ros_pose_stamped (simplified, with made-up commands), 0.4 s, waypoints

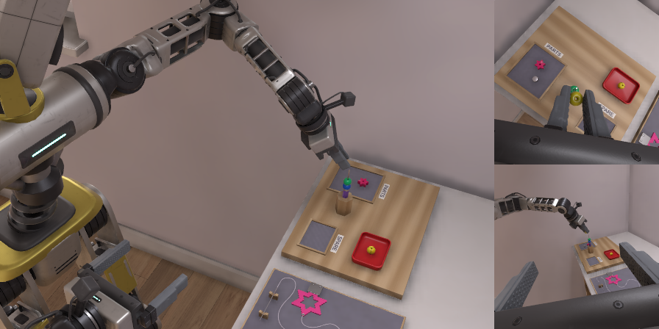R 398 -57 358, 0 100 -8, 100 1 5, 110. L 431 503 189, 45 32 -83, 59 -81 0, 18. Base. Camera 872 -443 1118, -44 59 -68, 80 60 0
right_pose: {position: {x: 0.3982, y: -0.0570, z: 0.3584}, orientation: {x: -0.507, y: -0.532, z: -0.490, w: 0.469}}
right_gripper: {position: 0.1100}
left_pose: {position: {x: 0.4311, y: 0.5028, z: 0.1888}, orientation: {x: -0.911, y: -0.295, z: -0.273, w: 0.090}}
left_gripper: {position: 0.0176}
base: {forward: 0.0000, left: 0.0000, turn_left: 0.000}

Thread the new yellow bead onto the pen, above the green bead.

right_pose: {position: {x: 0.3986, y: -0.0568, z: 0.3585}, orientation: {x: -0.507, y: -0.532, z: -0.490, w: 0.469}}
left_pose: {position: {x: 0.4436, y: 0.5112, z: 0.1776}, orientation: {x: -0.910, y: -0.299, z: -0.273, w: 0.091}}
left_gripper: {position: 0.0137}
base: {forward: -0.0002, left: 0.0000, turn_left: 0.000}
